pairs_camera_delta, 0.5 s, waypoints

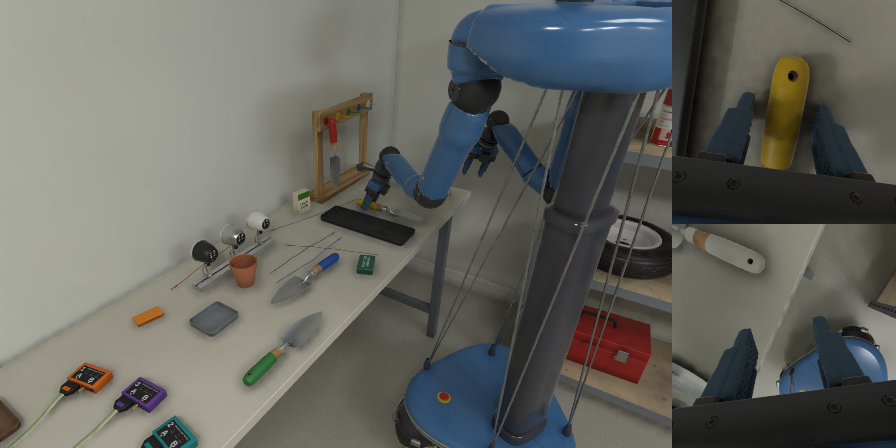R 517 -199 1657, -16 68 71, 99 14 9, 52. L 127 -78 1702, -30 73 61, 52 -41 75, 52. Base. Camera 779, -1 -87 -49

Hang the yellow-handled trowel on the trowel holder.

R: position x=+0 y=+0 z=+0 | L: position x=+1 y=+0 z=+0 rotation rx=+0.0 ry=+0.4 rz=+0.2 grip=-37 | base forward=+0 left=+0 turn_left=+0.0
